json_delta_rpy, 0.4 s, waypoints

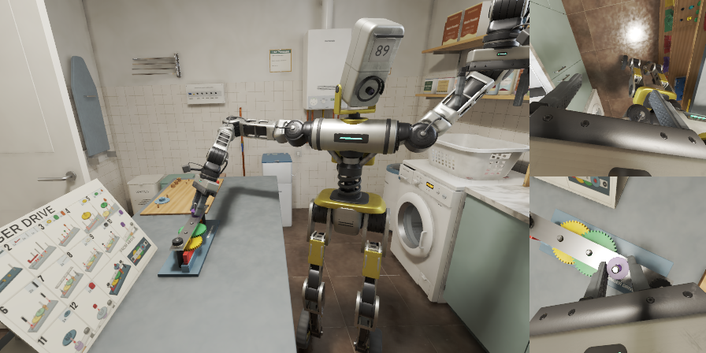R 408 -487 108, 42 -25 -88, -51 -86 0, 32. L 229 333 465, 0 0 -100, 0 -100 0, 110. Base. Camera 1071 85 507, -87 -39 -32, -40 92 -3

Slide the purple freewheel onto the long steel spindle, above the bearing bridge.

{"right": {"position": {"x": -0.1, "y": -0.3, "z": -0.9}, "rotation": {"roll": 0.1, "pitch": 0.3, "yaw": 0.0}, "grip": 0.43}, "left": {"position": {"x": 0.2, "y": -0.3, "z": 0.2}}}
